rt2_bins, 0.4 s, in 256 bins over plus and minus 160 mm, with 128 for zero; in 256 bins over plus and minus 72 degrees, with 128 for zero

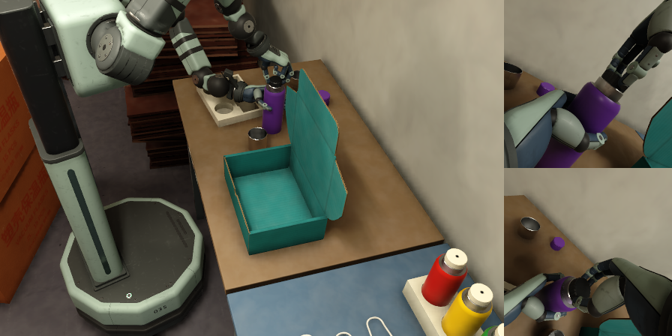R 486 -170 928, 0 1 -100, 92 -40 -1, 29, tips 11 19 104, 19 61 105, 4 61 105, -8 36 47. L 487 -184 846, 5 -100 -8, -100 -5 -1, 42, tips 13 -12 104, 17 -67 104, 3 -66 104, -11 -68 101. Base. Camera -126 -1094 1673, 36 61 -71, 87 -50 1

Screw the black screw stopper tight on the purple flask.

0 128 129 128 128 127 72 212 129 128 128 128 128 128 128 127 127 128 129 127 128 129 128 128 128 128 171 128 128 128 128 128 128 128 128 128 128 128 128 128 128 128
